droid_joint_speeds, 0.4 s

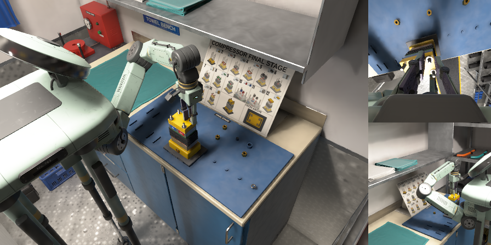R joints -26 116 52 114 -131 -109 -90, 462 -216 206, 0 0 -100, -26 -97 0, 23. Torso joints 617. Base. Camera -47 -758 912, 47 54 -70, 70 -71 -9

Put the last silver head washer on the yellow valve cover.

[-0.12, 0.06, -0.21, -0.09, -0.16, -0.16, -0.03, 0.77, 0.000, 0.000, 0.000, 0.000]
